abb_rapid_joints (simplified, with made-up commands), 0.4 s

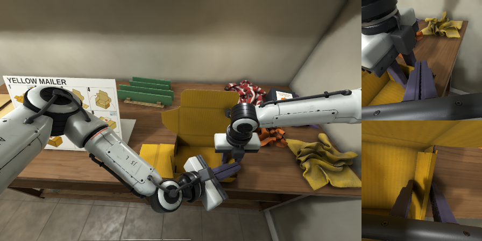R joints 93 39 -116 115 80 -74 81, 380 -190 22, -1 -12 -99, -6 -99 12, 35. L joints 81 8 -126 121 -19 -54 106, 331 -178 93, 42 -82 -39, -89 -45 -1, 1. Torso joints 379. Base. Head 0 49. Camera 147 1 535, 66 0 -75, 0 -100 0
T_ROB_R: MoveAbsJ [93.0,39.0,-116.2,115.0,80.2,-74.0,81.1], v10, fine, tool0;
T_ROB_R: g_MoveTo 34.5;
T_ROB_L: MoveAbsJ [80.7,7.8,-126.0,120.7,-18.9,-54.1,105.6], v10, fine, tool0;
T_ROB_L: g_MoveTo 1.1;
Set_torso [379.0];
Set_base [0.0,0.0,0.0];
Set_head [0.1,48.7];

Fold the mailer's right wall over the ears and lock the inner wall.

T_ROB_R: MoveAbsJ [97.1,41.8,-114.6,117.1,84.8,-74.2,78.7], v80, fine, tool0;
T_ROB_R: g_MoveTo 31.5;
T_ROB_L: MoveAbsJ [80.9,7.3,-126.5,120.1,-16.7,-53.2,105.4], v30, fine, tool0;
T_ROB_L: g_MoveTo 0.0;
Set_torso [377.0];
Set_base [0.0,0.1,0.0];
Set_head [0.2,48.7];
